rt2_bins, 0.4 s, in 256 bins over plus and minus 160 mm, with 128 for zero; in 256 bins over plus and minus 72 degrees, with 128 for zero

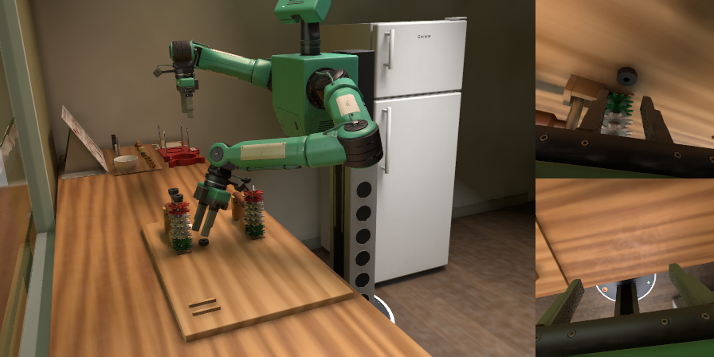R 494 -86 310, 0 0 -100, 0 -100 0, 110. L 566 410 67, 42 14 -90, -29 96 1, 42. Base. Camera 768 1620 580, -30 -91 -30, -94 32 -4

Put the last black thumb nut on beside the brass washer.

0 128 128 128 128 128 128 0 127 127 111 128 128 127 158 128 128 128
